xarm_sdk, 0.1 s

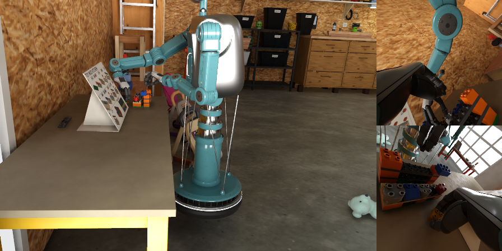R 507 -129 751, -3 0 -100, -50 87 1, 26, tips 15 27 124, 21 68 125, 4 68 125. L 372 -157 846, 62 -45 -64, -52 38 -77, 0, tips 14 -43 124, 22 -52 126, 4 -52 124. Base. Camera 334 1809 1223, -11 -95 -31, -99 10 5
right.set_servo_cartesian([507.1, -129.3, 751.0, 179.4, -1.3, -150.2])
right.set_gripper_position(228)
right.move_thumb(14.8, 27.2, 124.1)
right.move_index(20.9, 67.6, 125.1)
right.move_middle(4.2, 68.4, 124.8)
left.set_servo_cartesian([371.9, -156.7, 846.0, -129.9, -0.2, -126.0])
left.set_gripper_position(0)
left.move_thumb(14.1, -42.7, 124.3)
left.move_index(21.6, -51.9, 126.1)
left.move_middle(4.0, -52.2, 124.2)
base.move(0.0, 0.0, 0.0)

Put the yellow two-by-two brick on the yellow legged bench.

right.set_servo_cartesian([507.2, -129.3, 744.0, 179.7, -1.0, -150.2])
right.set_gripper_position(96)
right.move_thumb(18.8, 61.2, 110.1)
right.move_index(20.9, 45.6, 118.1)
right.move_middle(4.2, 56.4, 120.8)
left.set_servo_cartesian([371.9, -156.7, 845.9, -129.9, -0.2, -126.0])
left.move_thumb(14.4, -45.8, 123.3)
left.move_index(20.8, -48.7, 125.1)
left.move_middle(4.0, -52.0, 124.0)
base.move(-0.2, 0.0, 0.0)
